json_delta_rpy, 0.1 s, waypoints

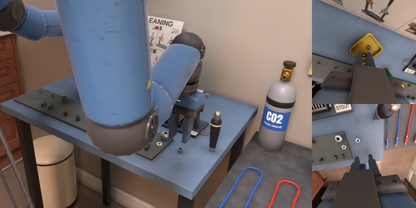R 466 -140 927, 0 0 -100, 1 -100 0, 28. L 626 316 892, 12 2 -99, 18 -98 0, 15. Base. Camera -143 -435 1360, 76 46 -46, 54 -84 4

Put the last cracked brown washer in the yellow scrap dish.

{"right": {"position": {"x": 0.0, "y": -0.2, "z": 0.5}, "rotation": {"roll": 0.0, "pitch": 0.0, "yaw": 0.9}}, "left": {"position": {"x": 0.2, "y": -0.2, "z": -27.6}, "rotation": {"roll": 0.0, "pitch": 0.3, "yaw": -0.4}, "grip": 0.00}, "base": {"forward": 0.1, "left": 0.2, "turn_left": 0.0}}
